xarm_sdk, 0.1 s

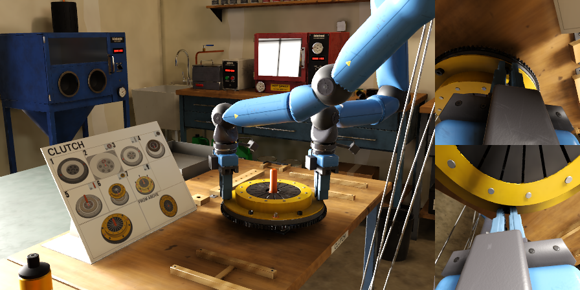R 265 -69 901, 0 0 -100, 27 -96 1, 11. L 535 -74 902, 0 0 -100, 27 -96 0, 11. Base. Camera 516 1194 1343, 3 -97 -23, -100 -3 -1
right.set_servo_cartesian([264.6, -69.0, 901.0, 179.7, -0.1, 15.7])
right.set_gripper_position(96)
left.set_servo_cartesian([534.8, -74.1, 901.8, -179.9, 0.1, 15.6])
left.set_gripper_position(95)
base.move(0.0, 0.0, 0.0)

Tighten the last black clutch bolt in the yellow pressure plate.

right.set_servo_cartesian([265.2, -65.2, 900.7, 180.2, -0.1, -13.8])
right.set_gripper_position(0)
left.set_servo_cartesian([537.3, -79.4, 901.5, -179.9, 0.1, -13.9])
left.set_gripper_position(0)
base.move(0.1, 0.0, 0.0)
